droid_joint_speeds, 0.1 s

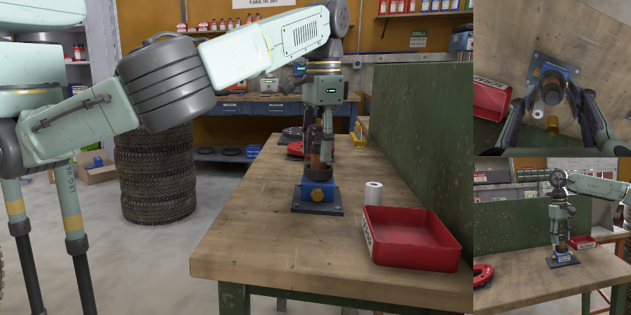R joints 9 106 -77 83 -75 105 -137, 681 309 993, 0 0 -100, -57 82 0, 56. Torso joints 615. Camera 826 -339 1157, -44 86 -27, 89 45 -2

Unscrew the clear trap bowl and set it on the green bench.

[-0.05, -0.09, 0.08, -0.04, -0.10, 0.10, -1.66, 0.59, 0.000]
